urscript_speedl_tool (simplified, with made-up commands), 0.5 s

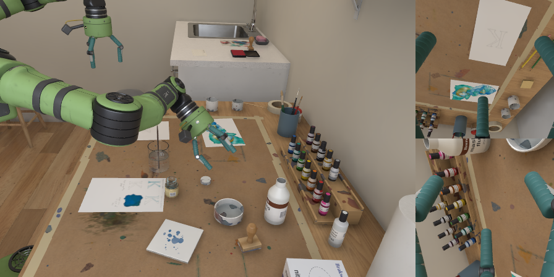R 66 480 739, 66 67 -33, -75 56 -36, 89. L -335 329 1044, 0 100 0, -75 0 67, 102. Camera 622, 2 50 87, 100 -4 0

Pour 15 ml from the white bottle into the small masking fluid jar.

right: speedl(in_tool([0.046, -0.032, 0.111, 0.42, 0.52, 0.24]), a=5)
right: rq_move(26)
left: speedl(in_tool([0.000, 0.000, 0.000, 0.00, 0.00, 0.00]), a=5)
left: rq_move(0)
